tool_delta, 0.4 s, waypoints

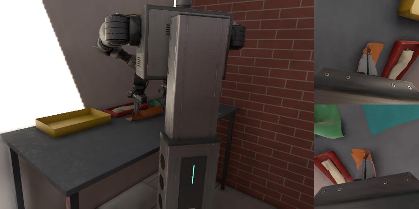R 53 376 1475, -23 97 9, 71 23 -67, 2. L -111 377 1298, -11 97 22, -71 -23 67, 2. Base. Camera 448, 1 25 97, 100 -4 0

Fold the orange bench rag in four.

R501542526510499499498 L503458526490501501498 B500500499
